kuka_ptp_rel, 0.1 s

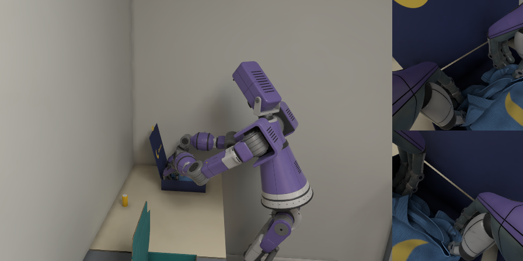R joints 68 12 -34 46 38 -65 -14, 621 -142 48, -19 -10 -98, 87 44 -22, 14, tips 15 31 124, 21 60 125, 4 61 125, -13 61 121. L joints 67 12 -65 67 35 -61 69, 570 -27 48, -15 -35 -93, -96 -17 22, 15, tips 15 -31 124, 21 -61 125, 4 -61 125, -12 -63 121. Torso joints 496. Base. Camera -333 1593 1008, 41 -85 -32, -90 -44 4

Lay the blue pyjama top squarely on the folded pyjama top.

R: PTP_REL {A1 0.22, A2 -0.19, A3 -0.01, A4 -0.51, A5 0.01, A6 0.18, A7 -0.15}
R: GRIP(23.7)
R: SET_thumb({thumb_x 0.2, thumb_y -2.5, thumb_z 0.7})
R: SET_index({index_x 0.1, index_y 2.0, index_z 0.1})
R: SET_middle({middle_x -0.1, middle_y 1.9, middle_z 0.0})
R: SET_ring({ring_x 0.0, ring_y 1.4, ring_z 0.0})
L: PTP_REL {A1 0.05, A2 -0.03, A3 0.04, A4 -0.17, A5 0.07, A6 0.07, A7 -0.13}
L: GRIP(20.7)
L: SET_thumb({thumb_x -0.4, thumb_y 2.4, thumb_z -0.1})
L: SET_index({index_x 0.0, index_y -1.4, index_z -0.4})
L: SET_middle({middle_x 0.0, middle_y -1.2, middle_z 0.0})
